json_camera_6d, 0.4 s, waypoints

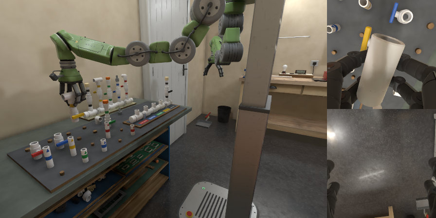R 417 -289 1399, 2 95 32, -74 -20 64, 126, tips 18 -74 147, 18 74 147, -18 74 147, -18 -74 147. L -399 -31 750, 1 95 31, -95 -9 30, 16, tips 18 14 146, 18 -17 146, -18 -7 143, -18 7 143. Base. Camera 417, -2 -95 -31
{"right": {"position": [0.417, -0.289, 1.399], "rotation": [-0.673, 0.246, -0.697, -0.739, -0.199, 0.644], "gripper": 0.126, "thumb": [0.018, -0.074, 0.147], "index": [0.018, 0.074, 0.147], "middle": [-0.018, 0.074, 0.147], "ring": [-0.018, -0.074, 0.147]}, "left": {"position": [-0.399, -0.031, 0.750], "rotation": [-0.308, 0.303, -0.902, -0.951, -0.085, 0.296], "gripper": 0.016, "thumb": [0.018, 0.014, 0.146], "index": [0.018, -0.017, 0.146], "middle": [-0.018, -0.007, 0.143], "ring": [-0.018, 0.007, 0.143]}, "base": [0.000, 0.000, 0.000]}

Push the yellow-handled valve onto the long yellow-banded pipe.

{"right": {"position": [0.417, -0.289, 1.399], "rotation": [-0.673, 0.245, -0.698, -0.739, -0.199, 0.643], "gripper": 0.126, "thumb": [0.018, -0.074, 0.147], "index": [0.018, 0.074, 0.147], "middle": [-0.018, 0.074, 0.147], "ring": [-0.018, -0.074, 0.147]}, "left": {"position": [-0.348, 0.012, 0.662], "rotation": [-0.308, 0.303, -0.902, -0.951, -0.079, 0.298], "gripper": 0.001, "thumb": [0.018, 0.005, 0.143], "index": [0.018, -0.003, 0.141], "middle": [-0.018, -0.003, 0.141], "ring": [-0.018, 0.003, 0.141]}, "base": [0.000, 0.000, 0.000]}
